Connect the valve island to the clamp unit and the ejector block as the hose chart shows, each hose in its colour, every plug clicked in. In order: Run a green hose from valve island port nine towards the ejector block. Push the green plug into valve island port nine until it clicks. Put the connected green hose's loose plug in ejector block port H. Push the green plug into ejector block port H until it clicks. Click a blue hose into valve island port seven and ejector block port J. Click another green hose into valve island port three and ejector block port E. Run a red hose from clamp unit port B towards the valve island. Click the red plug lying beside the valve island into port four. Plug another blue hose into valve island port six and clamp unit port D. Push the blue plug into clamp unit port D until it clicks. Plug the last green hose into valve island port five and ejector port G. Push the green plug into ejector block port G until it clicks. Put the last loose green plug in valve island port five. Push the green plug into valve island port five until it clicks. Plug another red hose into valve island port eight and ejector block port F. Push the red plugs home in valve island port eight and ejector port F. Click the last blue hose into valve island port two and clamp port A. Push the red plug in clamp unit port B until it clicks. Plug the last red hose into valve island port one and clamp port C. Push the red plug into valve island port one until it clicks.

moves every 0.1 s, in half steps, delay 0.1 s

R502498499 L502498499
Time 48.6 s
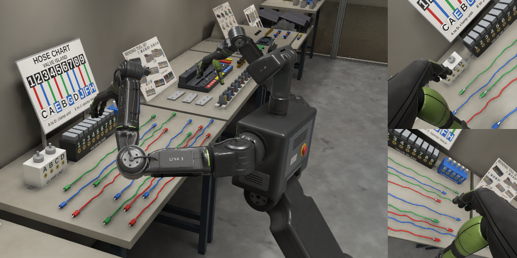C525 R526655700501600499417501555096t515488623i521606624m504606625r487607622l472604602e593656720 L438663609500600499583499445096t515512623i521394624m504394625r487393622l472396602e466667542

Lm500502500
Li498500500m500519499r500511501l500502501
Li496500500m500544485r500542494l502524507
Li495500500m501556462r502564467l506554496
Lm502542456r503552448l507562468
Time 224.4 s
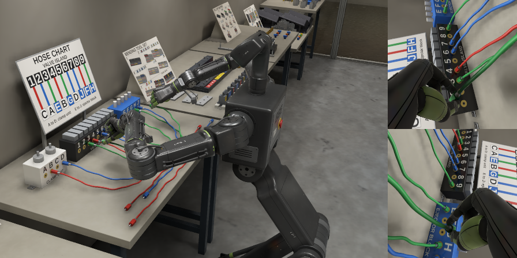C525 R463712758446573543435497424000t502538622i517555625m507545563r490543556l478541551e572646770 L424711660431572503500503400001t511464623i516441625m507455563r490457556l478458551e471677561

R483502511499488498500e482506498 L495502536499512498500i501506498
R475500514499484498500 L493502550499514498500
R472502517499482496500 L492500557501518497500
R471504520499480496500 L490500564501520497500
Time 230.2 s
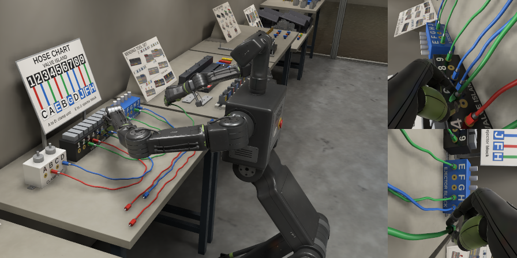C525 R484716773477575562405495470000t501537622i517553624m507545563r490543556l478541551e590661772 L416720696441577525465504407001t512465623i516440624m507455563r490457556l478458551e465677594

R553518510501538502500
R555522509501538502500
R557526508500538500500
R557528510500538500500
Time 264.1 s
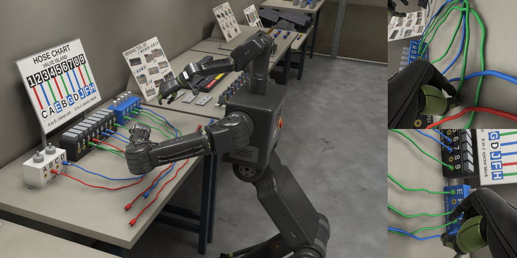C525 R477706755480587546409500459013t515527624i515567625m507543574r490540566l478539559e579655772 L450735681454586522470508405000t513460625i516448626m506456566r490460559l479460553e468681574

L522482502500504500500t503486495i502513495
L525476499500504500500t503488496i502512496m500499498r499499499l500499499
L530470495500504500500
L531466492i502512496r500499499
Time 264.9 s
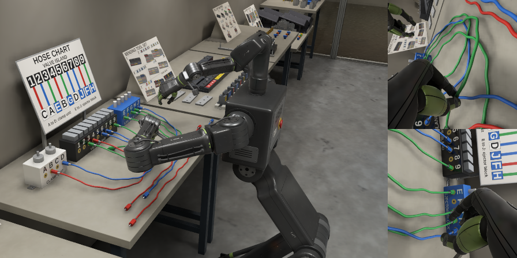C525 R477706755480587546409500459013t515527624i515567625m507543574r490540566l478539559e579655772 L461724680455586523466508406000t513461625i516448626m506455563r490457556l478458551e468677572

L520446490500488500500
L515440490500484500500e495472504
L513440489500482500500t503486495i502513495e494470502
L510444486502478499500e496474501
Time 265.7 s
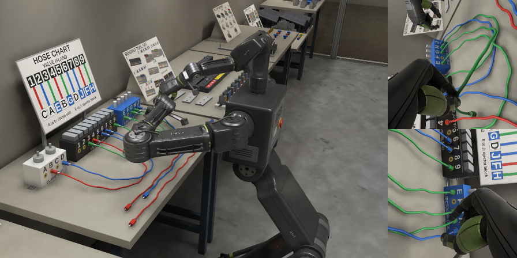C525 R477706755480587546409500459013t515527624i515567625m507543574r490540566l478539559e579655772 L465703674450586509496508400000t513460625i517448626m506455563r490457556l478458551e466669573

L488486475500464500500
L489492476500468500500
L490492478500472500500
L494494483500480500500
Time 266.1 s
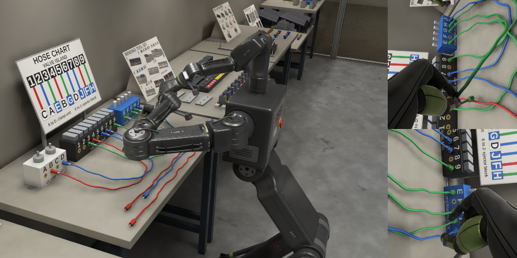C525 R477706755480587546409500459013t515527624i515567625m507543574r490540566l478539559e579655772 L462701669450586497521508403000t513461625i517448626m506455563r490457556l478458551e466668575

L496496489498486501500
hold
L500498496
hold
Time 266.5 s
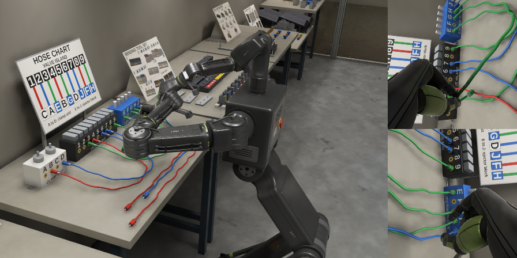C525 R477706755480587546409500459013t515527624i515567625m507543574r490540566l478539559e579655772 L461701667450586492529508405000t513461625i517448626m506455563r490457556l478458551e465668576

hold
hold
hold
hold
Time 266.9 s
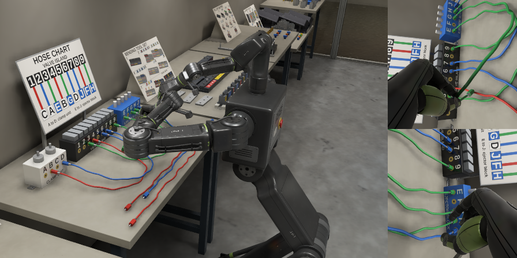C525 R477706755480587546409500459013t515527624i515567625m507543574r490540566l478539559e579655772 L461701667450586492529508405000t513461625i517448626m506455563r490457556l478458551e465668576

L489496487
L474494478500502500500
L464494467
L458492463502504499500
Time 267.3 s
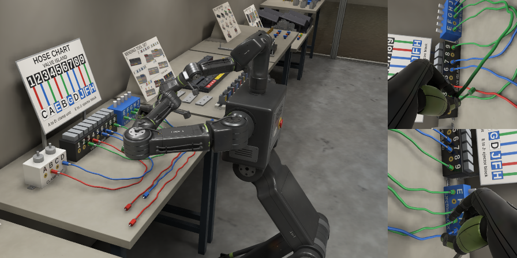C525 R477706755480587546409500459013t515527624i515567625m507543574r490540566l478539559e579655772 L458700664450586492528507404000t513461625i517448626m506455563r490457556l478458551e467667570

L455492460e516492442
L455492460500504500500
L455494461500504500500
L459498466500504500500
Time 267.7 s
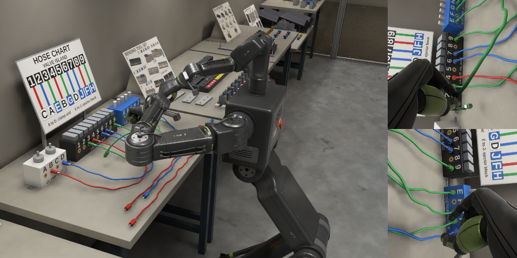C525 R477706755480587546409500459013t515527624i515567625m507543574r490540566l478539559e579655772 L448699656450586494525508404000t513461625i517448626m506455563r490457556l478458551e470666559

L468512472500504500500
L477522479501506502500
L486528486500506500500
L495530491500506500500
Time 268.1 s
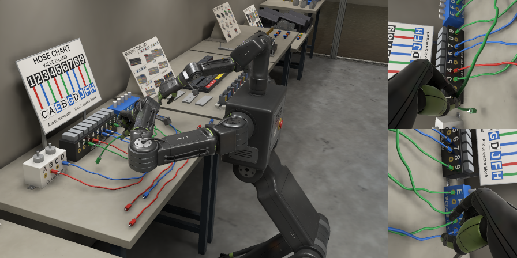C525 R477706755480587546409500459013t515527624i515567625m507543574r490540566l478539559e579655772 L441702651450586496522508403000t513461625i517448626m506455563r490457556l478458551e473668554

L505530496
L515530499500504500500
L522528502500504500500
L527528503500504500500
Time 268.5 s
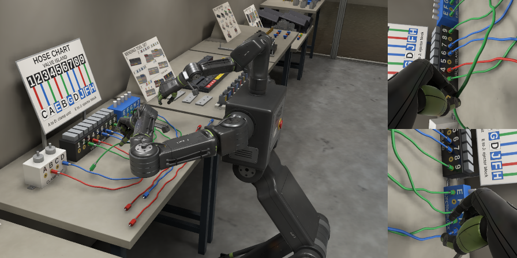C525 R477706755480587546409500459013t515527624i515567625m507543574r490540566l478539559e579655772 L442709651450587497519508402000t513461625i517448626m506455563r490457556l478458551e474672553

L530528506
L532528505502502499500
L530528506501502502500
L529528504
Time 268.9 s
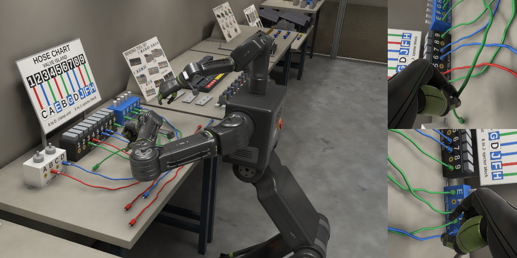C525 R477706755480587546409500459013t515527624i515567625m507543574r490540566l478539559e579655772 L449716652450587499517508402000t513461625i517448626m506455563r490457556l478458551e474676553

L527530505499502503500
L526530505500502504500e500516511
L526532507500500504500
L526532507500500504500
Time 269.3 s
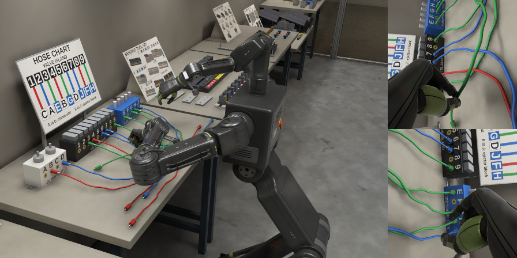C525 R477706755480587546409500459013t515527624i515567625m507543574r490540566l478539559e579655772 L454722654448585499516508402000t513461625i517448626m506455563r490457556l478458551e474680555

L524534506500500504500
L521532505500500506500
L519528504500500504500
L516526502
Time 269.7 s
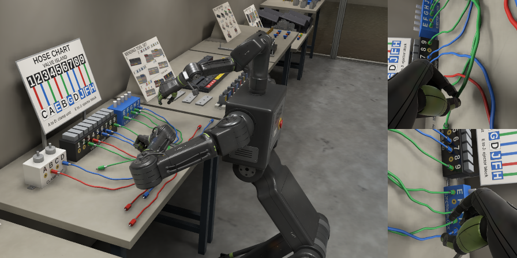C525 R477706755480587546409500459013t515527624i515567625m507543574r490540566l478539559e579655772 L459730655445583498515508402000t513461625i517448626m506455563r490457556l478458551e475686558

L511522502
L510518503
L504510500t502492497i500506498m500501503r500501502l500500501
Lt502502499i499495500m500501506r500501504l501502505
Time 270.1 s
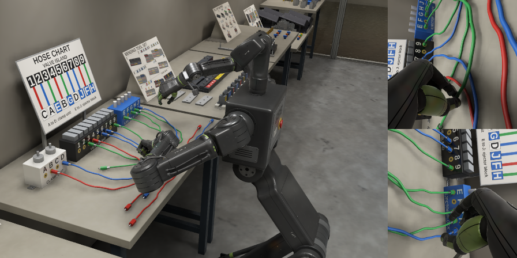C525 R477706755480587546409500459013t515527624i515567625m507543574r490540566l478539559e579655772 L461734656444583498516508402000t513461625i517448626m506455563r490457556l478458551e475689559

Lt502509499i499489500m500503509r500503507
Lt502508499i498486499m500501508r500502508l501502506
Lt502507499i499488498m500500506r500501505l500501504
Lt500503500i499494499m500499502r500500502
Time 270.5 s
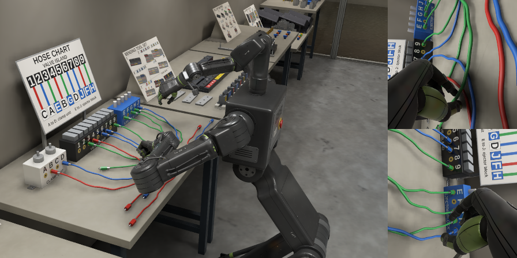C525 R477706755480587546409500459013t515527624i515567625m507543574r490540566l478539559e579655772 L461735656444583498515508402006t515469624i515438625m507458572r490460564l479461557e475689558

Li500499500m500499501r500500501l500500502
Lt500499500i500501501r500500501
hold
L502496499
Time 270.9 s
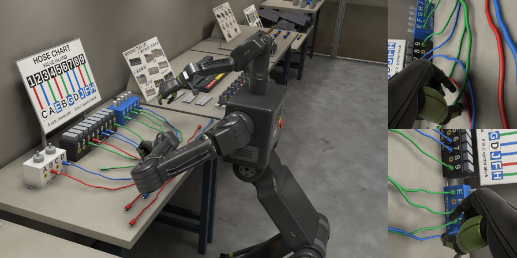C525 R477706755480587546409500459013t515527624i515567625m507543574r490540566l478539559e579655772 L460734656444583498515508402010t515471624i515435625m507457574r490460566l479461560e475689558

L502484499
L497472499501500502500
L476468494500500504500
L452470493500500506500t500501500i500499500
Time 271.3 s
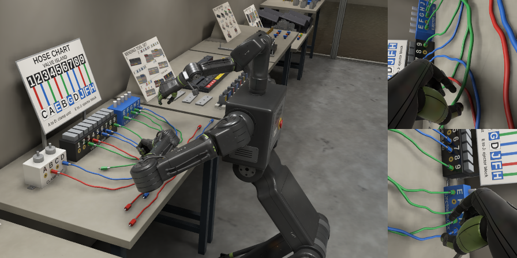C525 R477706755480587546409500459013t515527624i515567625m507543574r490540566l478539559e579655772 L460731656444583498515508402010t515471624i515435626m507456574r490460566l479461560e475686558

L428474491498500507500e495468487
L414480488499502509500t500502500i500498500e496466491
L408482488500502511500
L410484487500502511500
